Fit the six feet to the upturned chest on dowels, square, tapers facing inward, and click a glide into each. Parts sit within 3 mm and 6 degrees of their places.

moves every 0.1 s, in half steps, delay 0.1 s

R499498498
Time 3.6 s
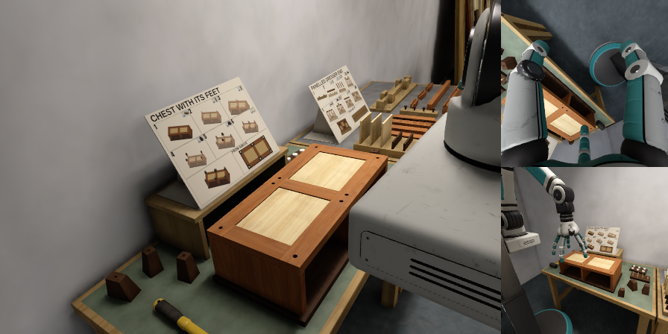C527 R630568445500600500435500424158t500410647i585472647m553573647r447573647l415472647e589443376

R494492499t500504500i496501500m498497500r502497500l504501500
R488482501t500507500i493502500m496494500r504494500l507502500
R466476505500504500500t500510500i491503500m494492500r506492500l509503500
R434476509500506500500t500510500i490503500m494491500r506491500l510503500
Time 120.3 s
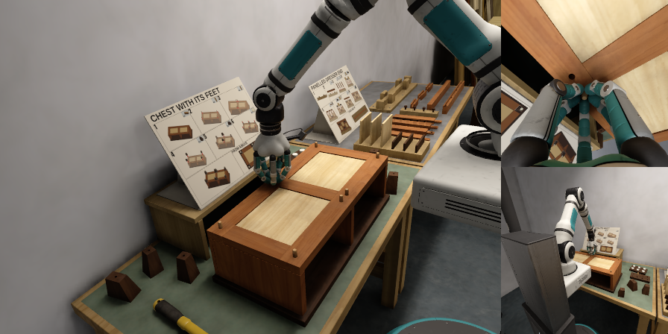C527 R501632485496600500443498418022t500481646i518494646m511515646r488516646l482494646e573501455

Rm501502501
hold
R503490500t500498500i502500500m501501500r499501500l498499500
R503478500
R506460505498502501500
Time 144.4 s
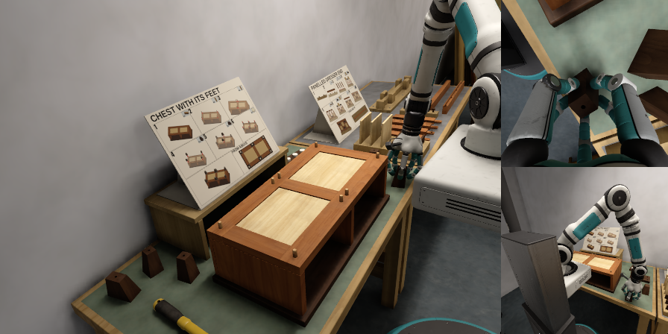C527 R617668536484599494541512591039t500473647i525492647m516522647r484523647l474492646e626512500

Ri495502500r500499499l504501500
Rt500502499i499500499m499498499r500498499l501500500
Rt500510496i489504494m492489494r507489494l511503495
Rt500517492i478507487m486480488r514480488l521507488
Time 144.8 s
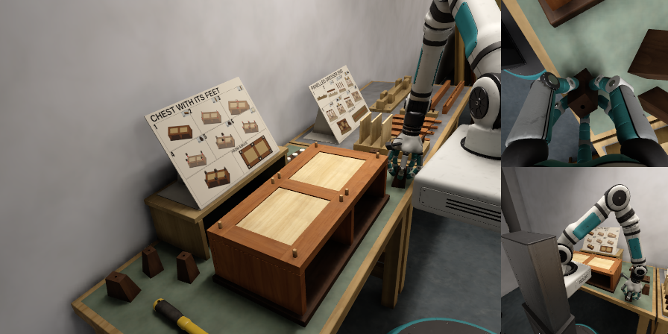C527 R617668536484599494541512591036t500473646i523493646m514521646r486521646l475492646e626512500

Rt500522488i471509481m482475482r518475482l529509482
R502496499m486476484r515477485
R502490499i473508483r511477486
R500482497m492477486r508477486
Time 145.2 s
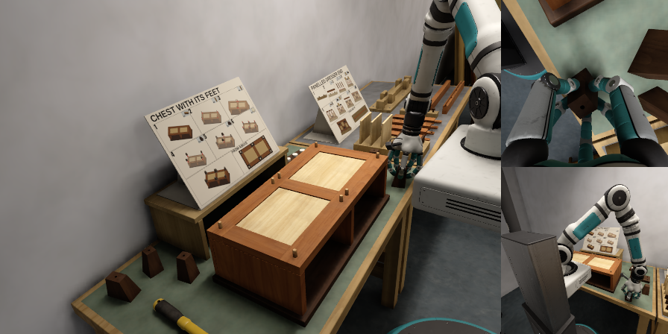C527 R617667537484599494541512591031t500474646i522493646m509520645r491520645l476493646e626512500

R500472497t500521489m493476486
R499462498i473508482r507476486
R500460497
R502466499m494475486r506476486
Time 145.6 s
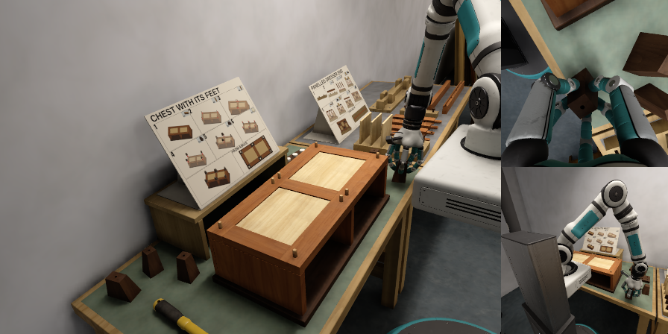C527 R617660536484599494541512591031t500474646i522493646m509520645r491520645l476493646e626507495

R502480499m495475486r505475486
hold
R500498500500498500500i472508482m496475486r504475487l528508482
R500498500
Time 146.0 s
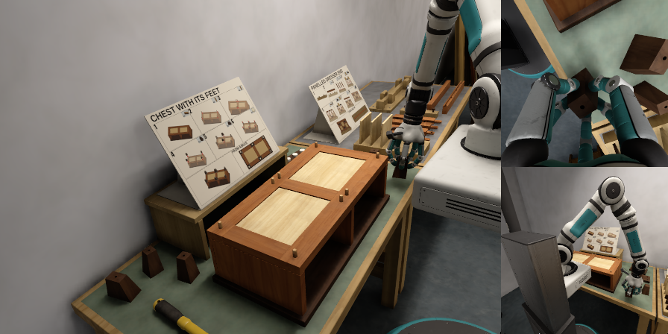C527 R617658537485599494540512591030t500474646i522493646m509520645r491520645l476493646e626505494

R499494498m497474487r503475487
R500484500502496499500
R500468503503490500500i472509482m498474487r502475488
R496440505504478502500
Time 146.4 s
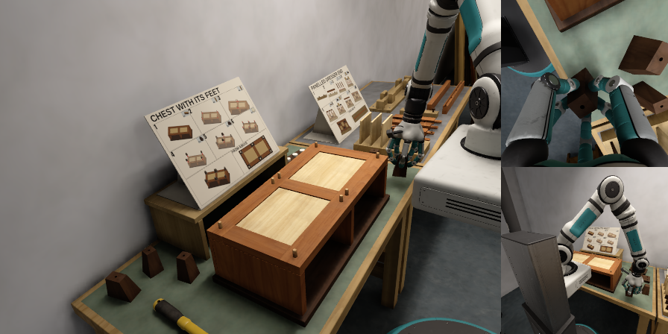C527 R616654537485599494537511592031t500474646i522493646m510519645r490519645l476492646e626503491

R491414504508464501500m499474487r501474488
R480398493510452500500
R468394481510442500500
R459402469511436502500i472509481m500474487r500474487l528509481
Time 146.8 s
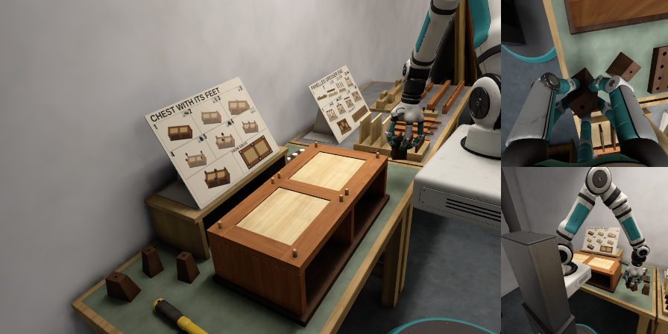C527 R611631535486599497496503600030t500473646i522493646m510519645r490519645l476492646e624492475

R450416457511434502500
R444432449512434499500i472510481m501474488r499474488l529510481
R441444445512434499500
R438454441510432500500m502473488r498474488
